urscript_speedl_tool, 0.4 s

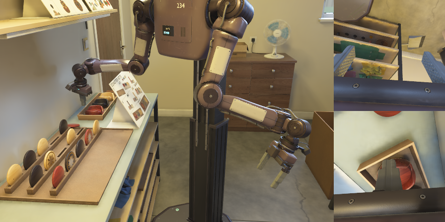R -498 572 1583, -6 98 20, -89 -15 44, 0. L 360 625 907, -45 89 -5, 11 0 -99, 110. Base. Camera 696, -1 37 93, 100 2 0

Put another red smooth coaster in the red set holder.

speedl(in_tool([0.064, 0.015, 0.014, 0.07, 0.01, -0.27]), a=5) # right
rq_move(161) # right
speedl(in_tool([0.000, 0.000, 0.000, 0.00, 0.00, 0.00]), a=5) # left
rq_move(0) # left
set_base([0.000, 0.000, 0.000])
